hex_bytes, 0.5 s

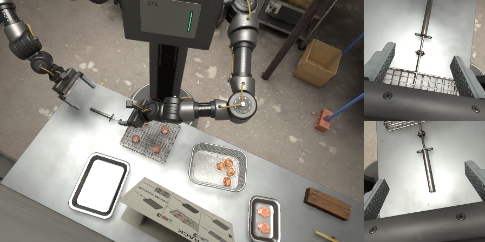R -313 1011 567, 65 70 -28, -39 0 -92, 110. L -130 1014 490, -66 71 26, 37 0 93, 80. Base. Camera 1137, 10 90 42, 99 -11 0

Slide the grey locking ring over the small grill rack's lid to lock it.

8008008008008008000088667F76047F67FA81400C800800800
